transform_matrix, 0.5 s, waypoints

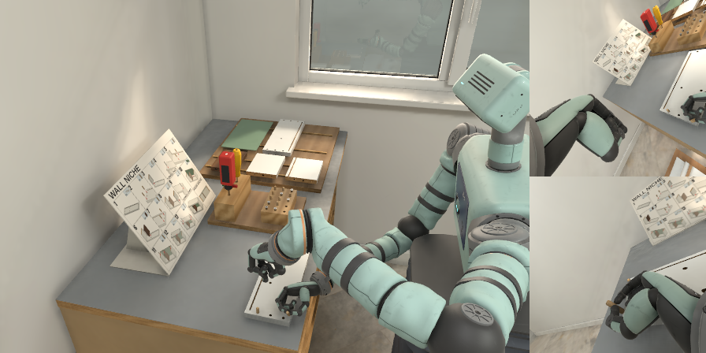R 478 192 43, 11 97 -22, 99 -13 -4, 0, tips 14 30 90, 16 46 91, 5 37 57. L 503 298 264, 0 0 -100, -94 34 0, 0, tips 18 -37 68, 14 -41 105, 5 -36 62. Base. Camera 329 927 912, 22 -82 -52, -97 -25 -2
right matrix: 0.070 0.991 0.114 0.478 0.210 -0.126 0.969 0.192 0.975 -0.044 -0.217 0.043; gripper: 0.000; thumb: 0.014 0.030 0.090; index: 0.016 0.046 0.091; middle: 0.005 0.037 0.057
left matrix: -0.342 -0.940 0.004 0.503 -0.940 0.342 -0.002 0.298 0.000 -0.005 -1.000 0.264; gripper: 0.000; thumb: 0.018 -0.037 0.068; index: 0.014 -0.041 0.105; middle: 0.005 -0.036 0.062
base: 0.000 0.000 0.000

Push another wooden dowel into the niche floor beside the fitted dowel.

right matrix: 0.069 0.991 0.114 0.480 0.212 -0.126 0.969 0.192 0.975 -0.043 -0.219 0.039; thumb: 0.014 0.032 0.090; index: 0.016 0.044 0.090; middle: 0.005 0.037 0.056
left matrix: -0.342 -0.940 0.005 0.503 -0.940 0.342 -0.001 0.298 0.000 -0.005 -1.000 0.264; thumb: 0.018 -0.038 0.068; index: 0.015 -0.041 0.105; middle: 0.005 -0.036 0.063
